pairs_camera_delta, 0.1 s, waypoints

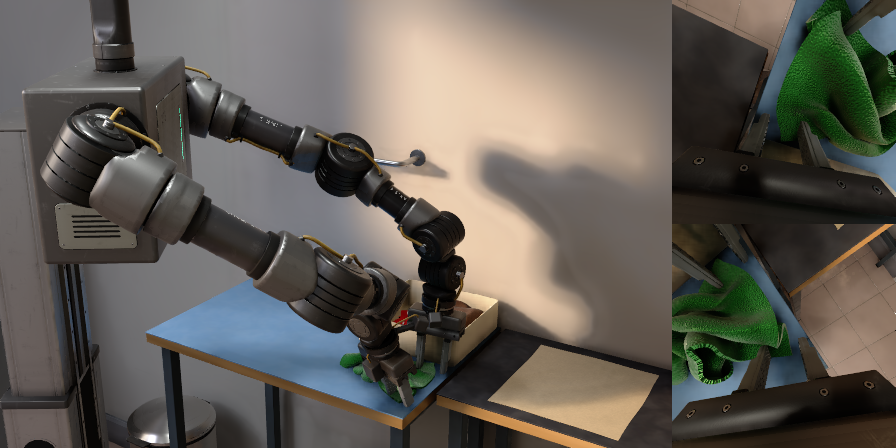R 122 326 1601, 29 79 54, 58 31 -76, 40. L 198 290 1714, -7 96 28, -91 -17 37, 40. Base. Camera 1640, -1 -95 -32

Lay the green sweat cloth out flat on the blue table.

R: position x=+1 y=+1 z=+0 rotation rx=+0.0 ry=-0.4 rz=-0.1 grip=-3 | L: position x=+0 y=+3 z=+1 rotation rx=+0.2 ry=+0.1 rz=+0.0 grip=-3 | base forward=+0 left=+0 turn_left=+0.0
